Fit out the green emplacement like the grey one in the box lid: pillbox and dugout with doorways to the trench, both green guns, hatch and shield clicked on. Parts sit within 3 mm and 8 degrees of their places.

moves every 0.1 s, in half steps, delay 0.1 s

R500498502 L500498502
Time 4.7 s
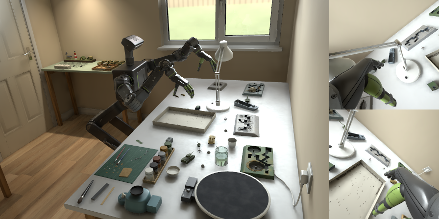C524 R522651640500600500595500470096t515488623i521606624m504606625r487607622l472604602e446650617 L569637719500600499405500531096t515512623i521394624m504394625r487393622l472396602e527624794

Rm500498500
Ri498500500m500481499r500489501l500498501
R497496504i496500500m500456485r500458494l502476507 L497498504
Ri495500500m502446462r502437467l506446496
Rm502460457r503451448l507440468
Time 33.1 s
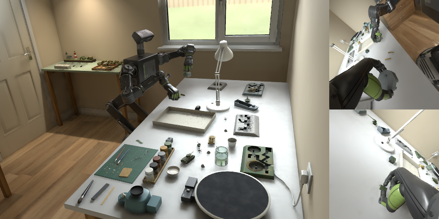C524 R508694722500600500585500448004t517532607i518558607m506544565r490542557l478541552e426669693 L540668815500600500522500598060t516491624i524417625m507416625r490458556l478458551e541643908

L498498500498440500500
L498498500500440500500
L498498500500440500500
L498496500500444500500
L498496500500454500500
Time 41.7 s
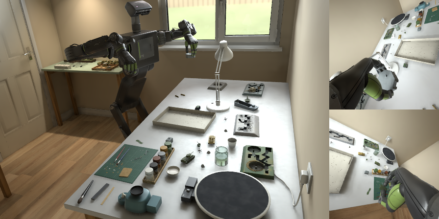C524 R448607617500600500564500423004t518533607i518558608m506544565r490542557l478541552e359579651 L543610738500600500454500589060t516491624i524417625m507417625r490457556l478458551e551582835

B545446487
B546445487
Lt500484499 B547445487
B547444487
B547444486
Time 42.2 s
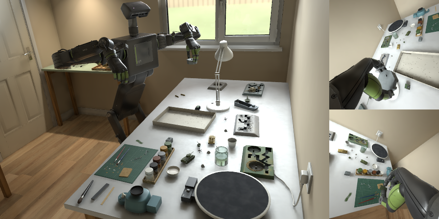C524 R441607577500600500560500420004t516533607i518558608m506544565r490542557l478541552e354579616 L541610694500600500458500591060t516491624i524417625m507417625r490457556l478458551e555582791

B547444486
B547444487
B546445487
B546446487
B545447487
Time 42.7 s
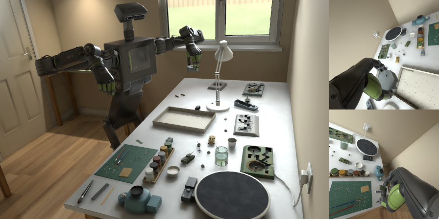C524 R431607537500600500556500417004t516533607i518558608m506544565r490542557l478541552e347579580 L538610648500600500463500593060t515491624i524417625m507417625r490457556l478458551e556582745

B543449488
B541451489
B540453489
B538455489
B536457490
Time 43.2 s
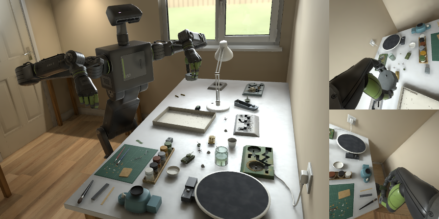C524 R421607502500600500552500415004t516533607i518558608m506544565r490542557l478541552e338579549 L532610608500600500467500594060t515491624i524417625m507417625r490457556l478458551e555582703

B534460491
B532463491
B529466491
B526470492
B523473494
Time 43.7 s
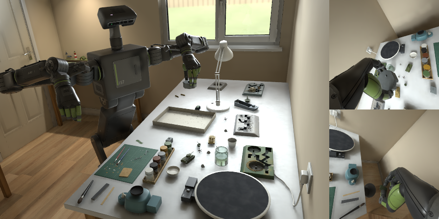C524 R412608475500600500549500413004t516533607i518558608m506544565r490542557l478541552e331579524 L527610577500600500470500596060t515491624i524417625m507417625r490457556l478458551e553582670

B520477495
B517480495
B513484496
B510488497
B507492498
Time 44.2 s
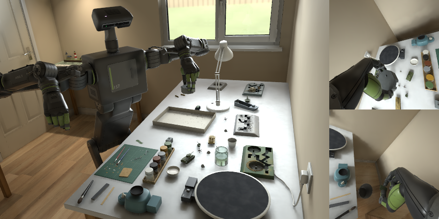C524 R407608461500600500547500412004t516533607i518558608m506544565r490542557l478541552e326579510 L524610561500600500472500596060t515491624i524417625m507417625r490457556l478458551e552582652

B504496499
hold
hold
hold
hold
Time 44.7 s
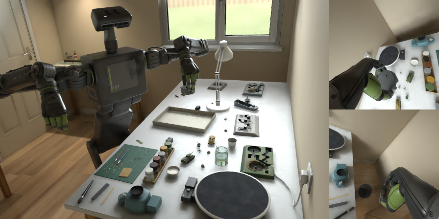C524 R406607460500600500547500412004t516533607i518558608m506544565r490542557l478541552e326579508 L524610559500600500472500596060t515491624i524417625m507417625r490457556l478458551e551582649

hold
L517512497500490500500
L537526497500478500500
L558542497500466500500
L574552496500456500500
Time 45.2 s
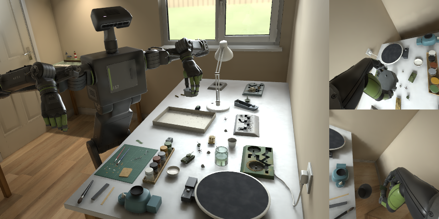C524 R406607459500600500547500412004t516533607i518558608m506544565r490542557l478541552e326579508 L527613558500600500465500594060t515491624i524417625m507417625r490457556l478458551e551583649

L583556494500450500500
L587558493500448498500
Rt502504498i501496498 L587558493498450498500
L585558492498450498500
L585558492500450498500
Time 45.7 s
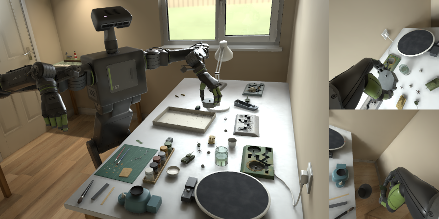C524 R406607460500600500547500412004t517533607i518558608m506544565r490542557l478541552e326579508 L552630556500600500424500565060t515491624i524417625m507417625r490457556l478458551e552588648

L587558493500448498500
L587558493500448498500
L585558492500450498500e512516458
L585558492498450498500e511514453
L585556492498448498500
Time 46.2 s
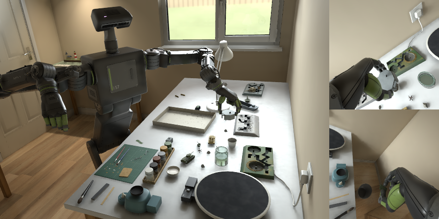C524 R406607460500600500547500412004t518533607i519558608m506544565r490542557l478541552e326579508 L576647553500600500403500523060t515491624i524417625m507417625r490457556l478458551e555593638

L585556492500448500500
Rt499504497 L585558492500450500500
L583558492498450498500
L581560494498452498500
L571566494500458498500
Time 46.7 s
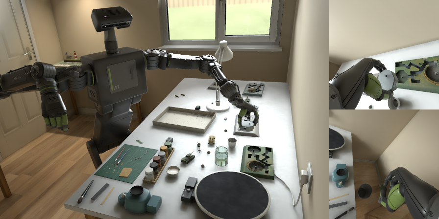C524 R407607459500600500547500412004t517533607i519559608m506544565r490542557l478541552e326580508 L600664551500600500403500475060t515491624i524417625m507417625r490457556l478458551e557600621

L554572494500466498500
L531576496500480498500
L515574499498492500500
L504560501498496500500
L500542502e488516477
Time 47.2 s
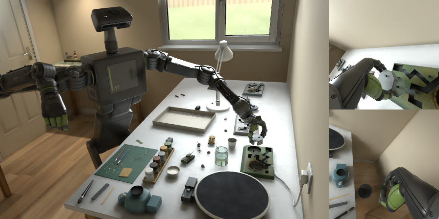C524 R406607459500600500547500412004t517533606i519559608m506544565r490542557l478541552e326579508 L610684550499600501411500455060t515491624i524417625m507417625r490457556l478458551e553611604

L498522500
hold
hold
hold
hold
hold
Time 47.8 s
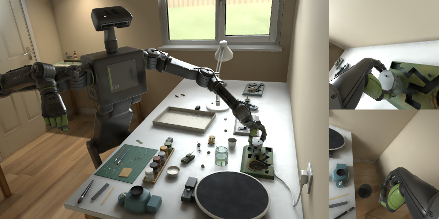C524 R406607460500600500547500412004t517533606i519559608m506544565r490542557l478541552e325579508 L610689550500600500411500454060t515491624i524417625m507417625r490457556l478458551e551613601

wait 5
L499498504
hold
hold
hold
L493504496
L486510489500502502500t502484499
L488512489
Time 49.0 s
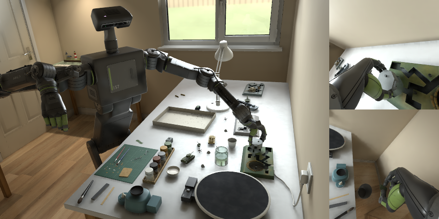C524 R406607460500600500547500412004t517533606i519559608m506544565r490542557l478541552e325579508 L610689550500600500411500454060t515491624i524417625m507417625r490457556l478458551e551613601

Rt501503499i501495497 L493510496
L496508501
L500504502
L502502502
L499500504
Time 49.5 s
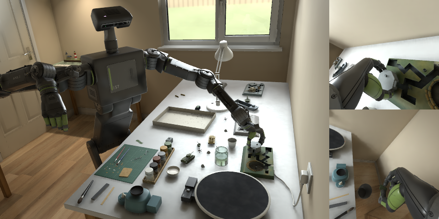C524 R406607459500600500547500412004t518533607i519558608m506544565r490542557l478541552e325579508 L608692548499600500411499455060t516491624i524417625m507417625r490457556l478458551e550615599

L499500504
L501502504
L500504502
L500504502
hold
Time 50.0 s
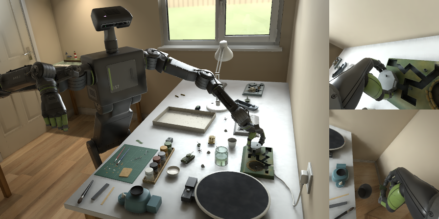C524 R406607459500600500547500412004t518532607i519558608m506544565r490542557l478541552e325579508 L608693548499600500411499455060t516491624i524417625m507417625r490457556l478458551e550615599

Lt500484499i499508500
hold
hold
hold
Rt499504497i500497498
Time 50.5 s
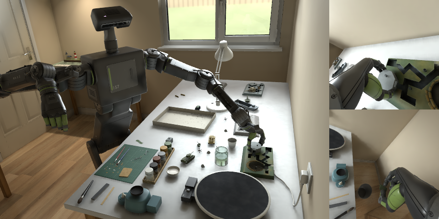C524 R406607459500600500547500412004t518532607i519558608m506544565r490542557l478541552e325579508 L608693548499600500411499455060t516491624i524417626m507417625r490457556l478458551e550615599

L499502506
hold
L499502506
L497502505
hold
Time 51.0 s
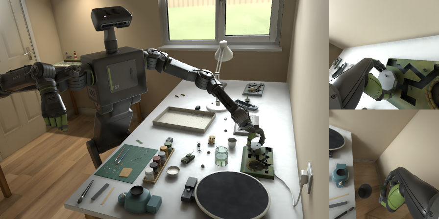C524 R406607459500600500547500412004t517533607i518559608m506544565r490542557l478541552e325579508 L608693548499600500411499455060t516491624i524417626m507417625r490457556l478458551e550615599

L497502504
L498502502
hold
L500500500
hold
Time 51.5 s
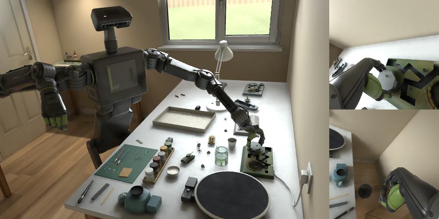C524 R406607459500600500547500412004t517533606i518559608m506544565r490542557l478541552e325579508 L608693548499600500411500455060t516491624i523417626m507417625r490457556l478458551e550615599

L502500500
hold
L502498502
L501498504
hold
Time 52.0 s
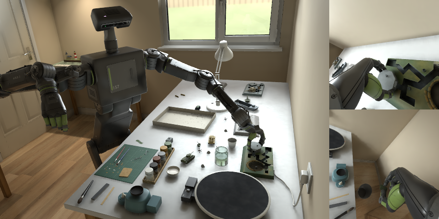C524 R406607459500600500547500412004t517533606i518559608m506544565r490542557l478541552e325579508 L608693548499600500411499455060t516491624i523417626m507417625r490457556l478458551e549616598

L501500506
L499500506
L497500504t499484499
hold
L498500502
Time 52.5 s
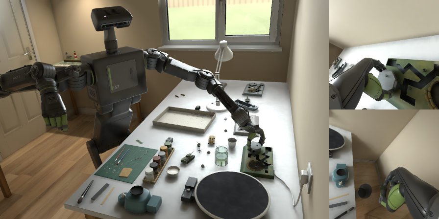C524 R406607459500600500547500412004t517533606i518559608m506544565r490542557l478541552e325579508 L608693548499600500411499455060t515491624i523417626m507417625r490457556l478458551e550615599

hold
hold
L500508502
L500514502
L500512502t502484499
